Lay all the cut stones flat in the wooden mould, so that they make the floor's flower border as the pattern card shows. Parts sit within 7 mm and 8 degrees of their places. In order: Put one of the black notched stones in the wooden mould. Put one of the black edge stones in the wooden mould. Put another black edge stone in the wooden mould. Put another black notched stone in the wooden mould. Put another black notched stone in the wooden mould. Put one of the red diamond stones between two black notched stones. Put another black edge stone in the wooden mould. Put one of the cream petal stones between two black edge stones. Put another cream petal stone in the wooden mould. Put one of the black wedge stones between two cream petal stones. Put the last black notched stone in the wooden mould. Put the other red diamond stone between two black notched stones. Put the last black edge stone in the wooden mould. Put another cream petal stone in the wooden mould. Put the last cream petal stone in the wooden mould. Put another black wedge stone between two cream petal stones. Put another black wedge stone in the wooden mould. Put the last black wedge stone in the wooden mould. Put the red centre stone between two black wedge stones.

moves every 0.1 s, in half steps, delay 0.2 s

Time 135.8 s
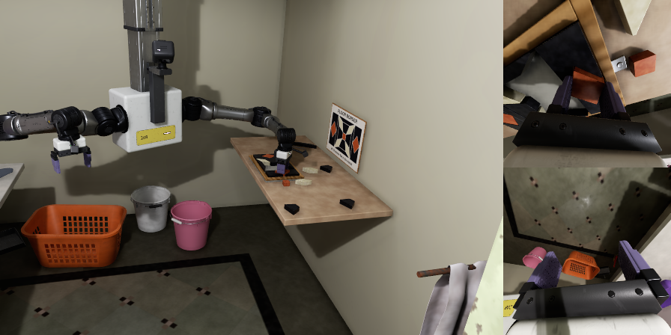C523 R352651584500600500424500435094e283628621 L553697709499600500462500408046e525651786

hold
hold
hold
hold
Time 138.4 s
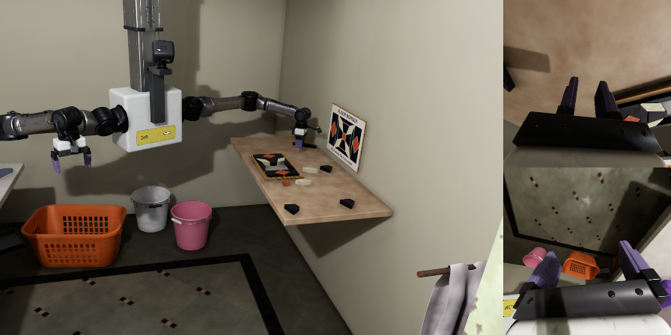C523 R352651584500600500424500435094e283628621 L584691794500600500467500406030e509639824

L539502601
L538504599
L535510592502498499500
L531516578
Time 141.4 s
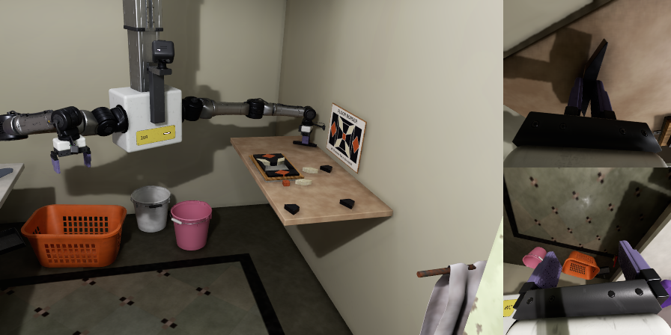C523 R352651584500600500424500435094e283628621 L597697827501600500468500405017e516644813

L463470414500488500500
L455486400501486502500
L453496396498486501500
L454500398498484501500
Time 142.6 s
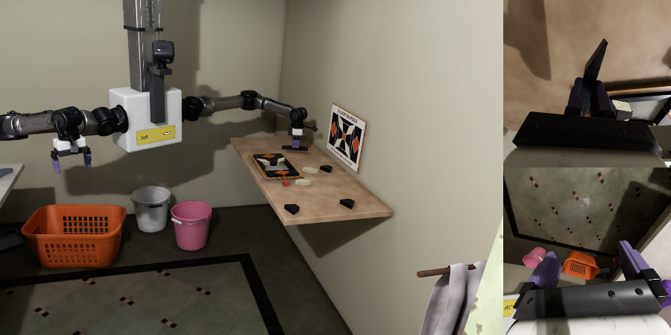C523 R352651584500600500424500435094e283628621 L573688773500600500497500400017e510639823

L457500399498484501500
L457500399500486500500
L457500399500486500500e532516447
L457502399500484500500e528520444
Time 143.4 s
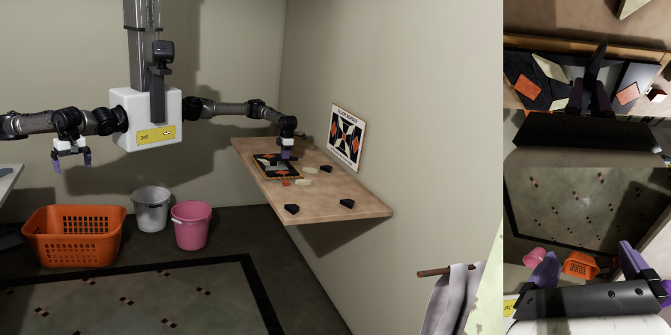C523 R352651584500600500424500435094e283628621 L555689731500600500520500402017e520648803

L485512465500494500500
L494510485
L498504494
L499500498
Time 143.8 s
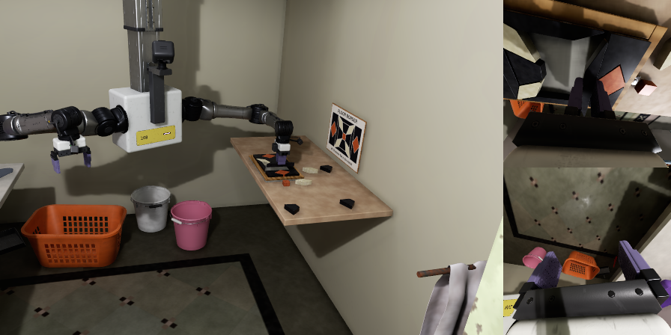C523 R352651584500600500424500435094e283628621 L550691720500600500525500403017e523651797

hold
hold
L500500500
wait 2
L500502500
L502506499
L502510499
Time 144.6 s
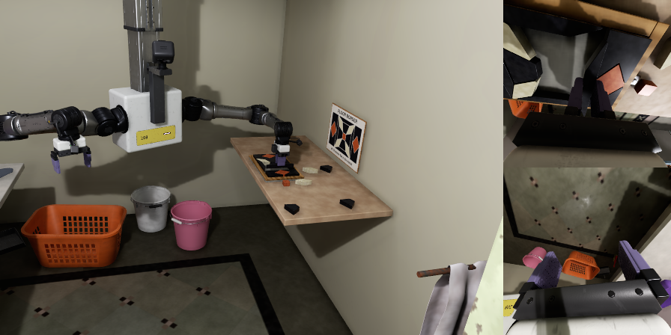C523 R352651584500600500424500435094e283628621 L550692720500600500525500403017e523651796

L500510500
L500510500
L500512500
L500512500
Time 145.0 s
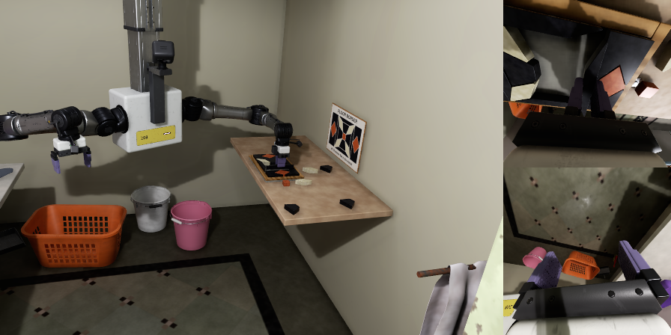C523 R352651584500600500424500435094e283628621 L550694720500600500525500403017e523651796

L500512500
L501510497
L502506495
L502504495
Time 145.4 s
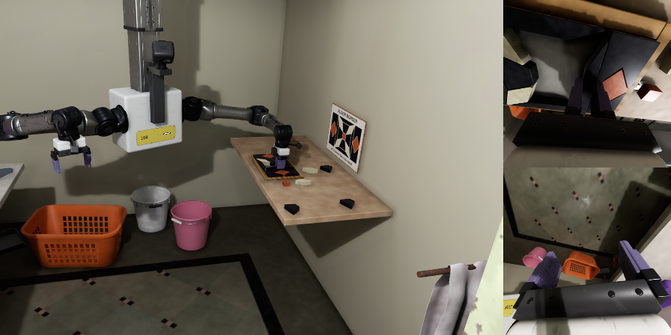C523 R352651584500600500424500435094e283628621 L550697720500600500525500403017e522652796

hold
L500502500502500499510
L500502500502500499506
hold
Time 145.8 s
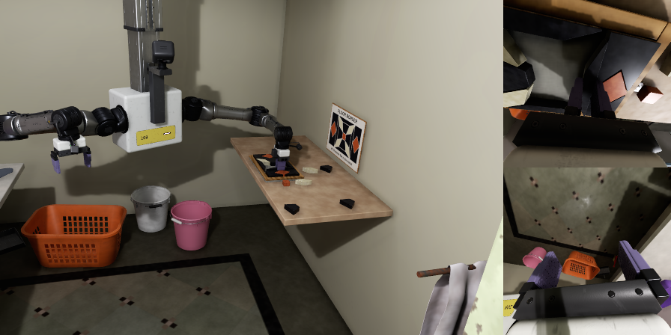C523 R352651584500600500424500435094e283628621 L550697719500600500525500403017e523653796

hold
hold
L500500500
hold
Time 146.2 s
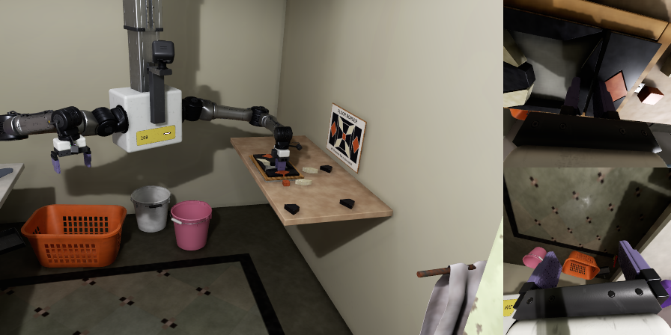C523 R352651584500600500424500435094e283628621 L550698719501600501525501403023e523653795

hold
L510482489498510501500
L525466476498522501523
L547464453500532500500
L564476436500536500500
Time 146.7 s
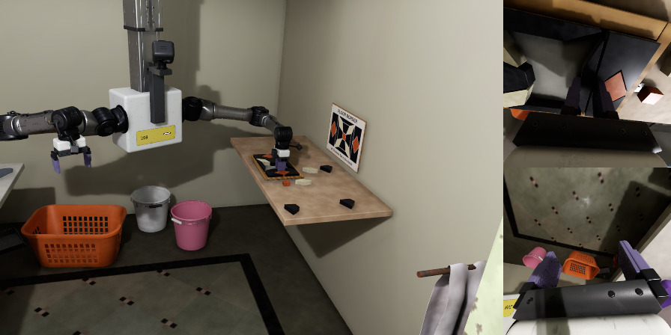C523 R352651584500600500424500435094e283628621 L552695717500600500521500402023e524652793

L572490425500538500500
L574502425500540500500e511498395
L568512431499538498500
L562516441499536498500
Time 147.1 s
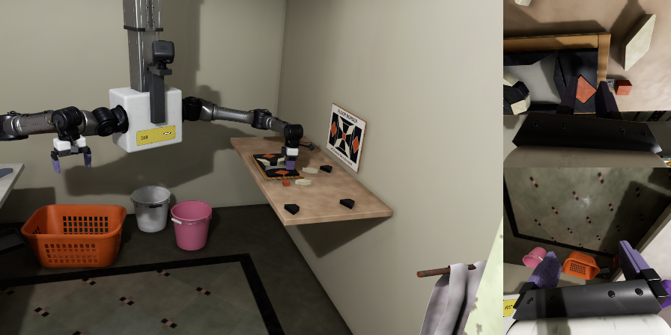C523 R352651584500600500424500435094e283628621 L565691705500600500495500400040e527653774

L545520457499530498500
L528520473499526498500
L514514487499516498500
L507508497500508500500
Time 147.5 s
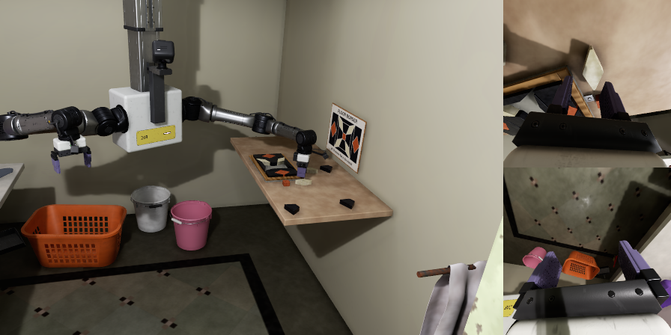C523 R352651584500600500424500435094e283628621 L576694694500600500472499404046e527653758

hold
hold
hold
hold
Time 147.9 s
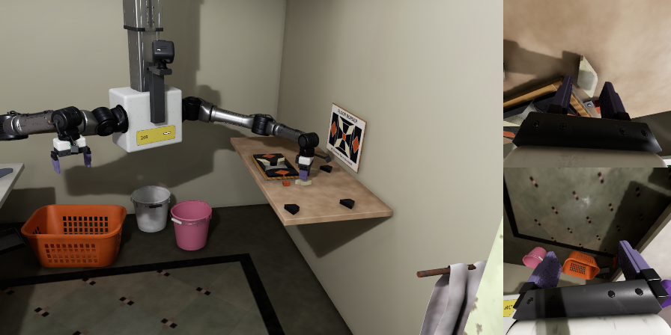C523 R352651584500600500424500435094e283628621 L577696693499600500466499406046e526653757

hold
L502508499
L502518499502502499500
L499522498
L499520498
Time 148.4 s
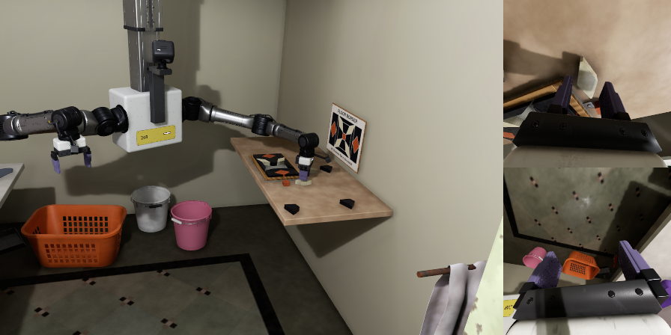C523 R352651584500600500424500435094e283628621 L577698693500600500466500406046e526654756

L500514500
L501508502500500500479
hold
hold
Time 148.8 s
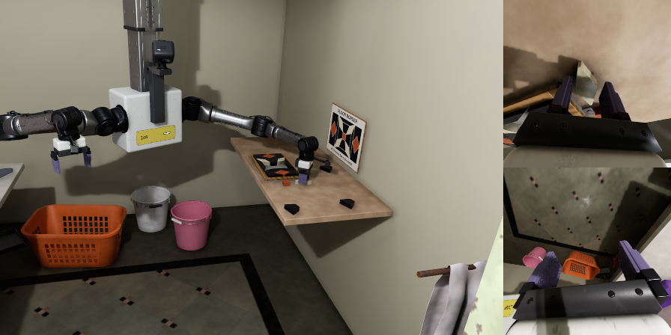C523 R352651584500600500424500435094e283628621 L577701692500600500465500406046e526655756

hold
hold
hold
hold
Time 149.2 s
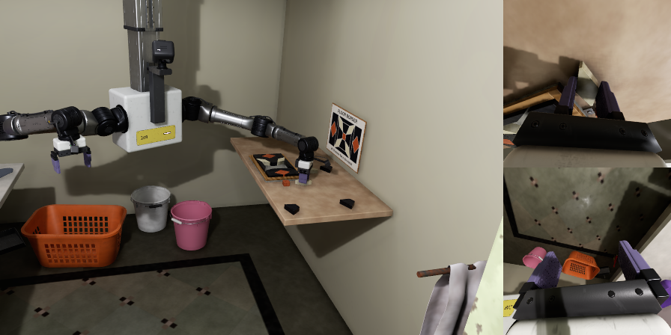C523 R352651584500600500424500435094e283628621 L577701693500600500465500406033e526655756

hold
L500484500
L500468500500498500500
L493454505499492498500
L482450514500482500500
L464456528500472500500
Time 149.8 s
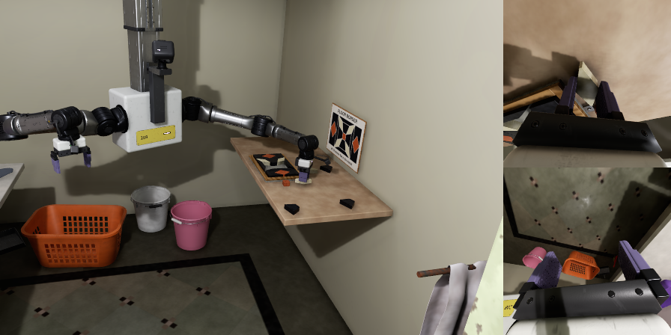C523 R352651584500600500424500435094e283628621 L577697693500600500466500406033e526653757

L450468541500464500500e505490572
L442486547500460500500
L440494548499460503500
L439500546499460503500
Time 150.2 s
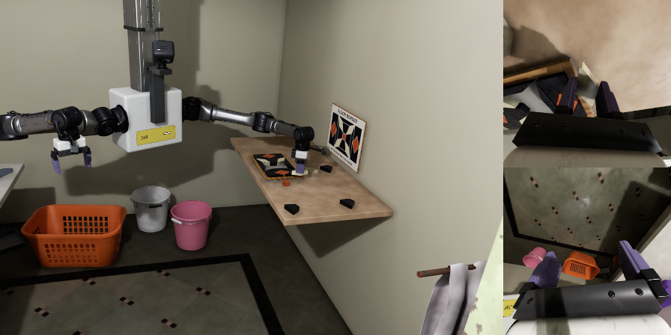C523 R352651584500600500424500435094e283628621 L569689699501600500487500401033e527652771

L439500546501460502500
L439500546501460502500
L442502547501460502500
L442504547501460502500
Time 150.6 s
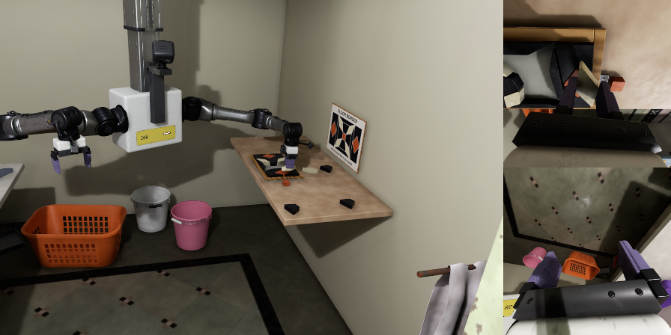C523 R352651584500600500424500435094e283628621 L557688708501600500515500401033e525652785

L441504545500460500500
L444506542498462501500
L450510537499464503500
L466512528501472502500
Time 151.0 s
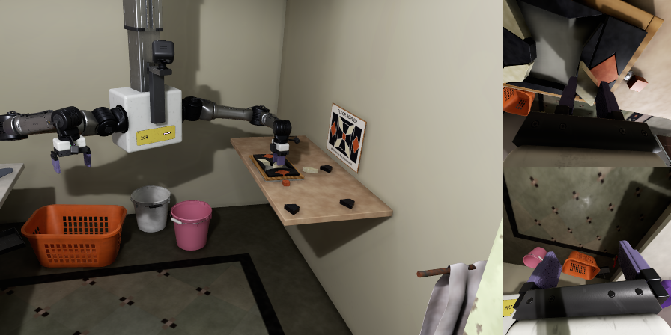C523 R352651584500600500424500435094e283628621 L545689718501600500542500409033e522651798

L478514516500480500500
L490508507500488500500
L497504503
L500500500500498500500
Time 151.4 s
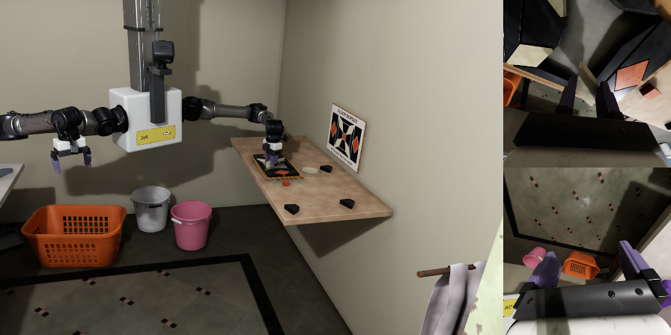C523 R352651584500600500424500435094e283628621 L538692723500600500558500419033e520650803

L500500500
hold
hold
hold
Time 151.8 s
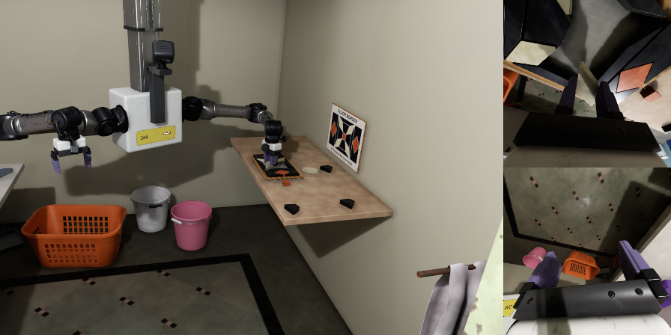C523 R352651584500600500424500435094e283628621 L538692723500600500559500420033e520650803

L501502502
L501506502501500502500
L499508503
L500510500
L500510500
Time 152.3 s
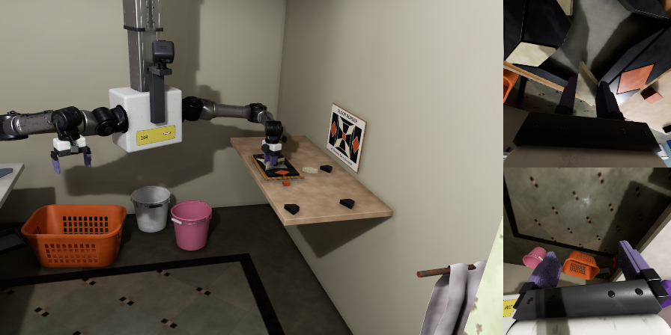C523 R352651584500600500424500435094e283628621 L538693723499600500560501420033e520650803

L500512500
L500512500
L500512500
L499510498
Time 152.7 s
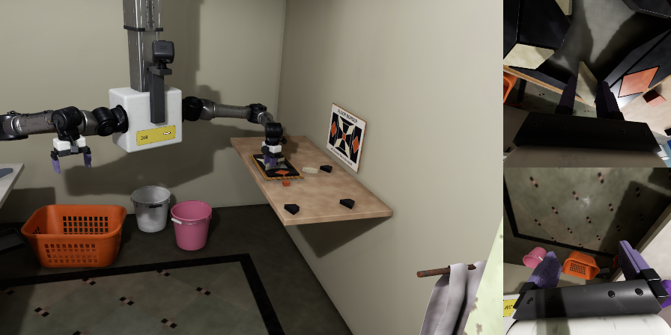C523 R352651584500600500424500435094e283628621 L538695723500600500560501420033e520651803

L496506495
L494504492e503496492
L494502492
L498502494
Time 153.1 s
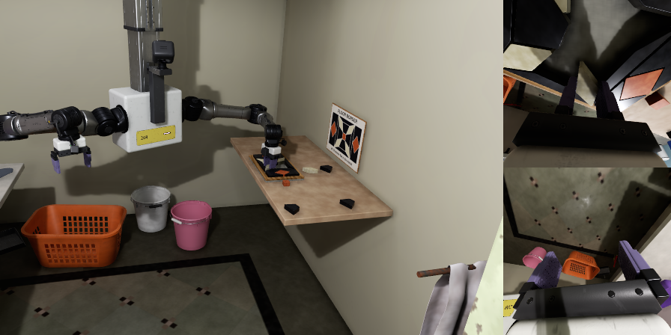C523 R352651584500600500424500435094e283628621 L537697722499600501559501420033e520651802

L499502498500500500510
L500500500500500500506
hold
hold
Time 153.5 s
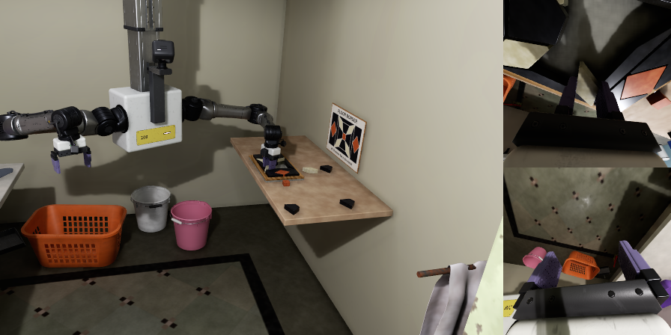C523 R352651584500600500424500435094e283628621 L537697722500600500559501420033e521651802

L500500500
hold
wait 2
L514484503500504500500
L530468504500510500507
